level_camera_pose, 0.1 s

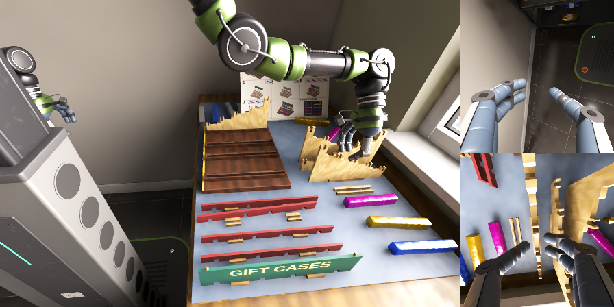R 359 396 488, -1 100 6, -10 -6 99, 22, tips 0 -20 145, 12 19 147, -12 19 147. L -588 412 652, 7 90 43, 11 42 -90, 36, tips 0 27 146, 12 -26 147, -12 -26 147. Base. Camera 523, 0 64 77, 100 -1 0
R590599372499600506490494599022t500500500i500500500m500500500 L353603413507590543511542410036t500500500i500500500m500500500 B500500500

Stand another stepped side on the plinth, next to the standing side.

R590600372499600506490494599022m500499500
